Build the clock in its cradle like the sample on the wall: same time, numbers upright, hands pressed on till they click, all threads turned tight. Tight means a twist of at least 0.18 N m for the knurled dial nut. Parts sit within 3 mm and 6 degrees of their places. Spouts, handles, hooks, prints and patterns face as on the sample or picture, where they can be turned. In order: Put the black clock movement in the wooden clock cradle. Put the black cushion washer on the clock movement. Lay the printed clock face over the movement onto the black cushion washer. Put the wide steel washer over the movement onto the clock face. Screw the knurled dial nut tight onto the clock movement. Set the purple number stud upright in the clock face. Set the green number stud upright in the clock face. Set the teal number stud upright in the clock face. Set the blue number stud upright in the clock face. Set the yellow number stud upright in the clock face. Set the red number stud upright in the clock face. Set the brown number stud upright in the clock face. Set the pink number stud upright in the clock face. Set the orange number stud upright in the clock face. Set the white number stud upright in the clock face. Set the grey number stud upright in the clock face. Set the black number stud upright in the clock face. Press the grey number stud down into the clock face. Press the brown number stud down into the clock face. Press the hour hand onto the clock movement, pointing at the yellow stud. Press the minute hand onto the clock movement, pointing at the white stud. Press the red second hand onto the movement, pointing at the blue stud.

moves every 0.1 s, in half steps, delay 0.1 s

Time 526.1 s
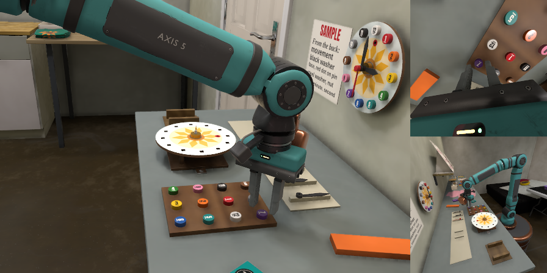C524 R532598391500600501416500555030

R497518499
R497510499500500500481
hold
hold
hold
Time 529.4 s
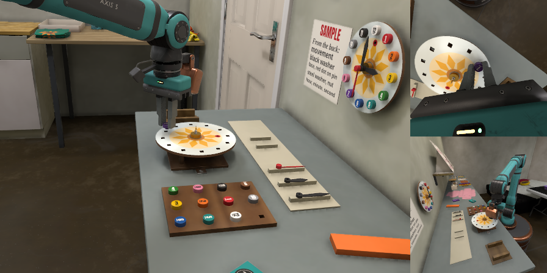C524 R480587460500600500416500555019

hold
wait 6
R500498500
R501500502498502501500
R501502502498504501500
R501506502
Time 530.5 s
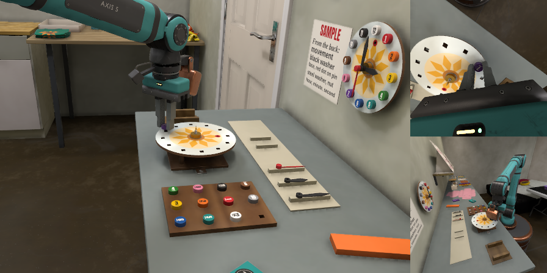C524 R479588461500600500417500555019

R500508500
R502512496
R504514495
R505516494
R504518495
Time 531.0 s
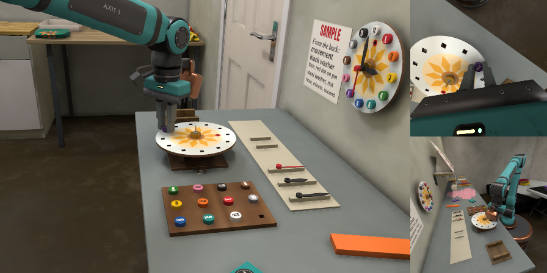C524 R480590461499600500417499556019

R504520495
R502516496
R501508497
R499502498
R497496499
R497492499
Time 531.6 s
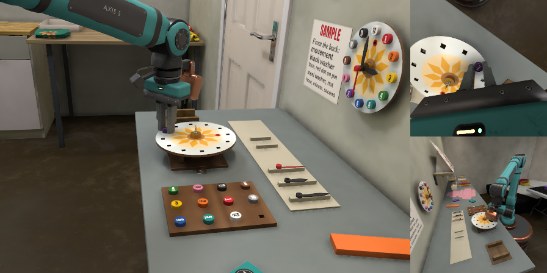C524 R480591461499600500417499556019

hold
hold
hold
hold
R497496499500500500511
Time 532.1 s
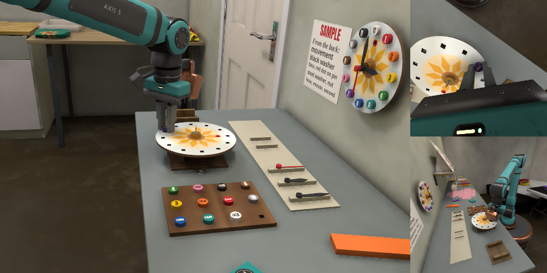C524 R480590461499600500417500556019

hold
hold
R499498498
R501492497
R501482494
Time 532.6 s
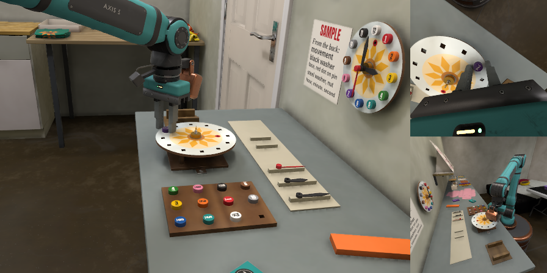C524 R480590462499600499417500556030

R503474476
R507468447
R512474414
R518484384
R521498367502498499500
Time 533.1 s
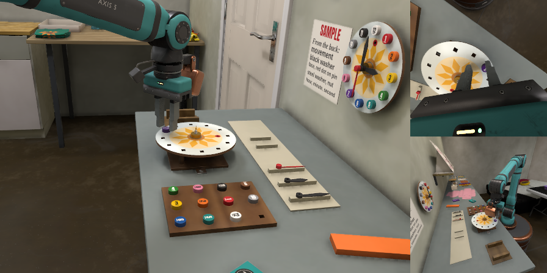C524 R481586452499600500417499556030

R523510356
R522518354
R522524353
R521528359
R521532366
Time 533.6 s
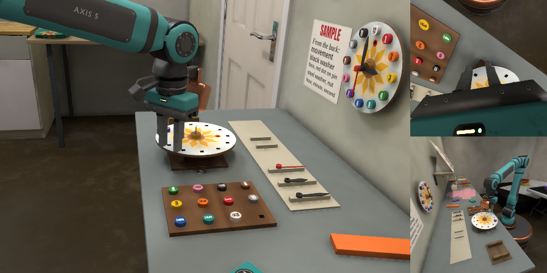C524 R486589426499600501417499556030

R517534385
R514538409499498498500
R510534436
R505528461
R502518477
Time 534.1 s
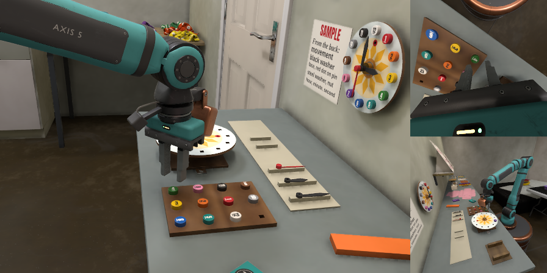C524 R488595409500600501416499555030

hold
hold
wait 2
R498500501
R498508501
R497516499
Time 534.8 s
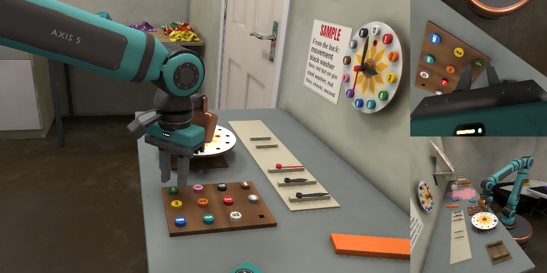C524 R489597408500600501416500555030

R497524499
R497526499
R497520499
R499512498500500500481
hold
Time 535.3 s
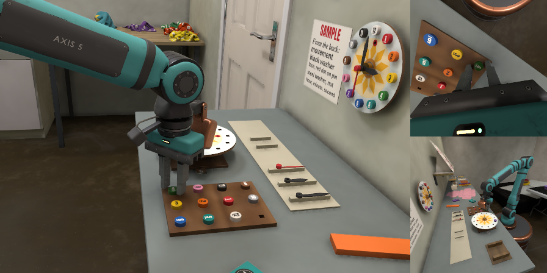C524 R488601408500600500416500555030

hold
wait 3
R498486501
R499472503500506500500
R501456516500526500500
R503446529500550500500
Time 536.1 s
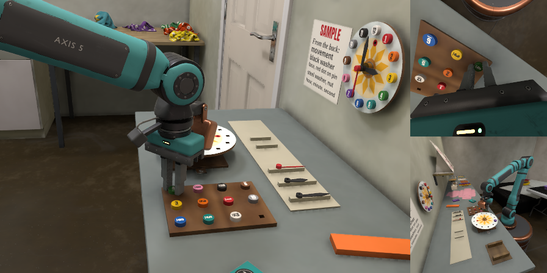C524 R489600408500600500417500556019

R505446545500576500500
R506452556500594500500
R506460561500606500500
R507466565500610500500
R506472567500612500500
